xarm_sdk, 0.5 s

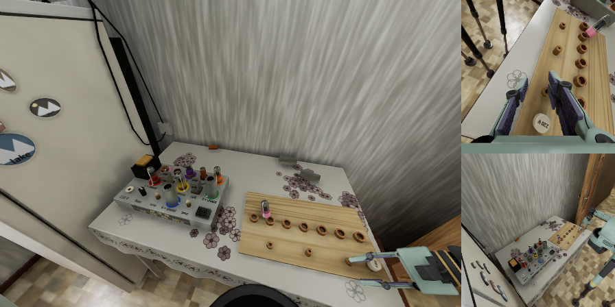R 491 -268 51, -8 69 -72, 86 41 30, 38. Base. Head 20 38. Camera 237 30 567, 74 27 -62, 34 -94 0
arm.set_servo_cartesian([490.8, -268.4, 51.4, 157.8, -38.6, 129.7])
arm.set_gripper_position(266)
base.move(0.0, 0.0, 0.0)
head.move(20.1, 38.0)

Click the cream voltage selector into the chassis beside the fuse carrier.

arm.set_servo_cartesian([493.7, -279.1, 49.9, 162.6, -23.7, 142.7])
base.move(-0.1, 0.2, 0.0)
